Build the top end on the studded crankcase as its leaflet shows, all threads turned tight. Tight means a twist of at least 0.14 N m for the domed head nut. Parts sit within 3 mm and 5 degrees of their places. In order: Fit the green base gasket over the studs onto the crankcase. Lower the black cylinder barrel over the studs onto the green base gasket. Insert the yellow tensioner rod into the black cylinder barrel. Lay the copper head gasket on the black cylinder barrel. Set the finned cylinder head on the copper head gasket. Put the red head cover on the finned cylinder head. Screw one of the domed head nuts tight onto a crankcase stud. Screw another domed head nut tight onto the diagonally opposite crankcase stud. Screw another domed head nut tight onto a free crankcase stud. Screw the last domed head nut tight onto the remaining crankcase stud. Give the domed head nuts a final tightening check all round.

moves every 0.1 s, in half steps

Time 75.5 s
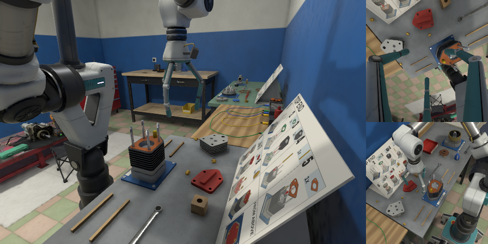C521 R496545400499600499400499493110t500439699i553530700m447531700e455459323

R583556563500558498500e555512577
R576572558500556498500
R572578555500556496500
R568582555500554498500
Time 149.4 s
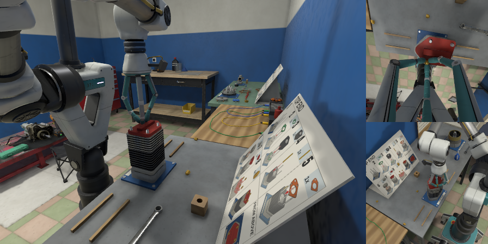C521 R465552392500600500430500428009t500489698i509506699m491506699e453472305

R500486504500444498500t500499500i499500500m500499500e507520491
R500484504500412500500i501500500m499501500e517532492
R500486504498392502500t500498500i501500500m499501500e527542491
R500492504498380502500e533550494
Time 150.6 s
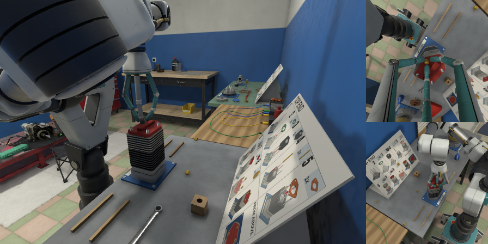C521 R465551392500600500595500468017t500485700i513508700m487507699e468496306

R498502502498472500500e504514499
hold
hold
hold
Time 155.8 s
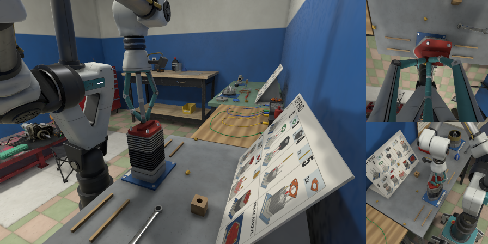C521 R466550391501600499426500433006t500489700i511505700m500506697e450469305

R492502513m448504507
R492498513m446504507
R495496511m465502505
R500488504m523500497
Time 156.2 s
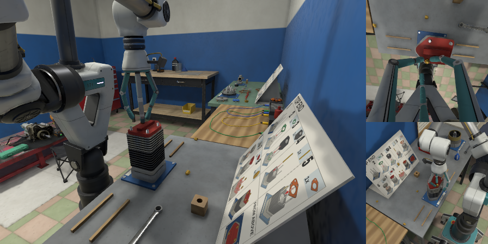C521 R465549392500600500427500432043t500484700i514508700m449510704e451469306

R500484500m534497496
Rm529498496
hold
hold
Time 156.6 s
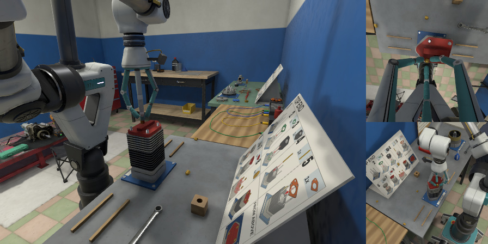C521 R465548392500600500427500432020t500484700i514508700m484508700e450469305

hold
hold
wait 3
R498500504500474500500t500501500m501500500
R498500504500446502500
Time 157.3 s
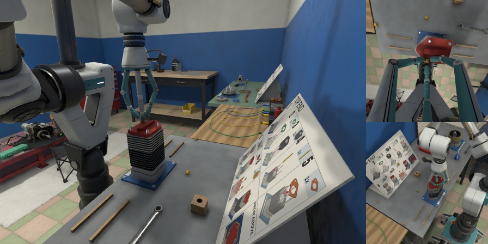C521 R465548392500600500430500429019t500484700i514508700m486508700e450470305

R498504504500428502500
R498508504500428500500e521534493
R498512504500438500500
R498514504498454500500
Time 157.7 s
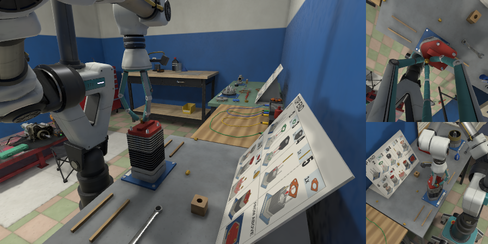C521 R465549392500600500466500406018t500485700i514508700m486508700e455476304

R498514504498472500500
R500512504
hold
hold
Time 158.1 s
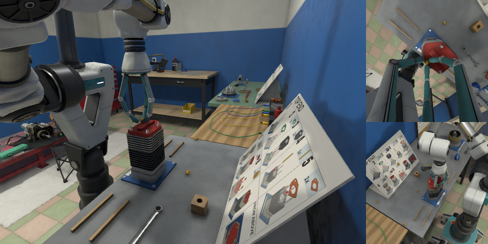C521 R465551392500600500478500402017t500485700i511507698m486508700e457477305

R498504502
hold
hold
R500504502
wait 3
R500504502502510502500t500504500i499498502m505497500
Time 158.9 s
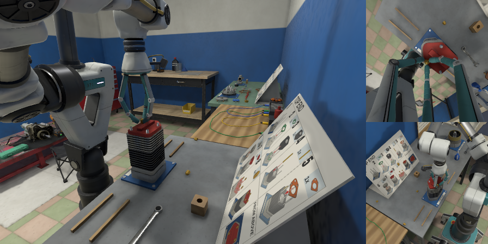C521 R465551392500600499478500402016t500485700i511507698m486508700e457478304

R500504502502518502500t500513496i488492496m516491494
R500504502500516502500t500502500i501500501m502499500
R498504504500512500500t500504499i498499499m505497498
R498500502500516500500t500512496i487493495m515491494
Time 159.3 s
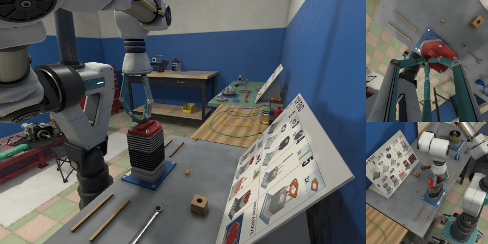C521 R465551392499600500470500404009t500489699i509505698m490506699e456477304

R498500500500526500500t500521491i476486488m527484487
R496498498500542500500t500516494i482489492m520488491
R495498495498556500500t500514494i484492493m517490492e475478493
R495498495498564500500t500516494i482492492m518488491
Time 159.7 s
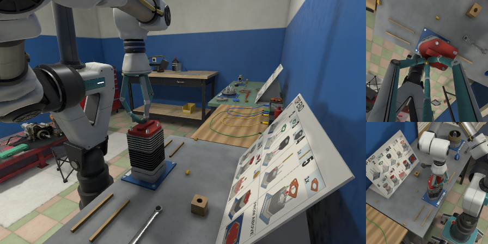C521 R465551392500600500450500414007t500489699i510502698m493505698e454475304

R494498497498566500500t500518493i478493491m519486491
R494498497500564500500t500524490i472491487m523483487
R494498497500556500500t500526489i469491486m525482486e476476499
R494498497500538500500m524481487
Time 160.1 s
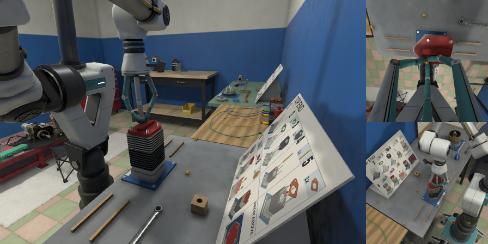C521 R464552392500600501421500439007t500488699i511501698m494506698e450470304

Ri468492486
Ri467493486m522479487
hold
hold
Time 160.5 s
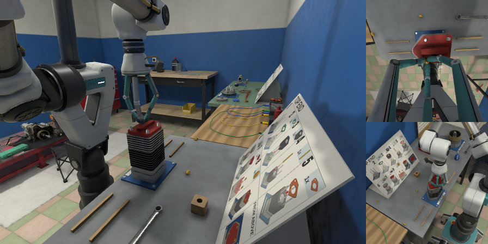C521 R464551392500600501416500445007t500488699i511501698m494505698e449469304

R494500497498516502500t500525490i468494486m521479487
R494500499498530502500
R494500499498544500500t501524490i468495487m520479488
R494500499498548500500
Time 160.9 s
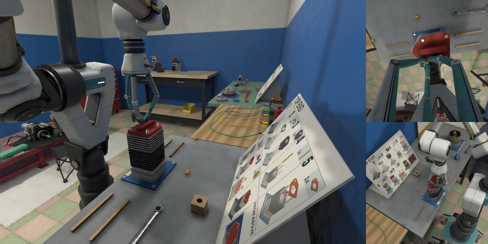C521 R464552392500600500409500458007t500489699i511501698m494505698e448467305

R494500499498536500500t501524490i467496486m520478487
hold
Rt501525490i466496486m520476487
Rt501526489i465496485m521475486
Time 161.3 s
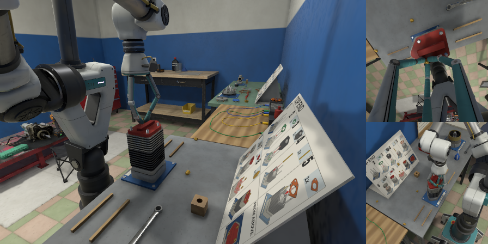C521 R464552392500600500404500472007t500488699i510501698m494505698e446465306

Rt501526489i464496485
R494500499500504502500t501526489
R494500499500516502500t501526489i465497485m520475486
R494500499500530502500
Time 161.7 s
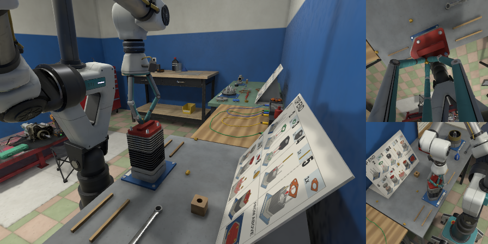C521 R464552392500600500403500477007t500488699i510502698m494505698e446465306

R492500501498542500500e483480506
R492500501498548500500t501527489i464497484m521473485e479474509
R492500501498536500500
Rt501527489i463497484
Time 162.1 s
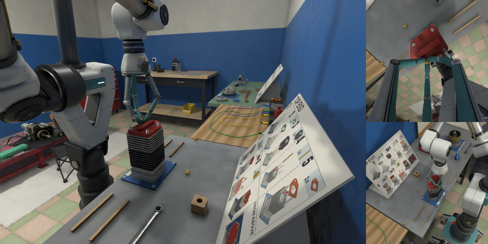C521 R464552392501600500400501500007t500488699i510502698m494505698e443461307

Rt501527489m520472485
Rt501527489i463498484
R494500501500502502500t501526489m519472485
R494500501500504502500t501526489i463499485
R492500501500516502500t501526489
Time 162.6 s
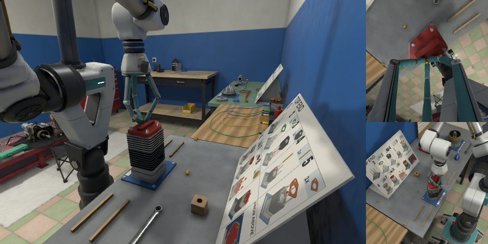C521 R464552392500600500400500501007t500488699i510502698m494505698e443461307

R492498503500528502500t501527489i462499484m519471485
R492498503498538502500t502527489i461499484m519470485
R492500503498538500500t502528488i461499483
R492500503500528500500t502528488
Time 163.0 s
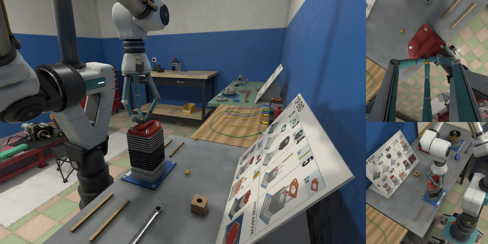C521 R464552392500600500402500520007t500488699i510502698m494505698e442459309

Rt502527489i461500484
Rt502528488i460500483
Rt502528488m519469484
Rt502528488
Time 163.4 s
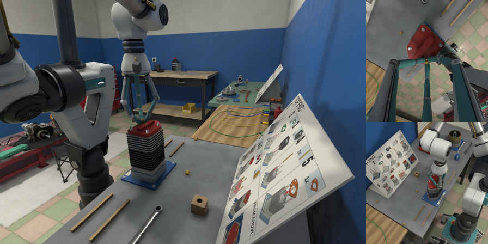C521 R464552392500600500403500525007t500488699i510502698m494505698e441458309

Rt501521492i470494488m518481489
R496498501t500507498i489500497m505492497
R500498500t500499500i500501500m499500500
R502494500t500498500i503501500m498502500
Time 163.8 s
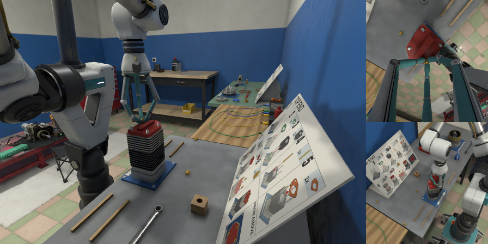C521 R464552392500600500403500525007t500488699i510502698m493504698e441458309

R504490500t500498500i503501500m498502500
R504480502i502502500m497502500
R502470502m497501500
R501464504
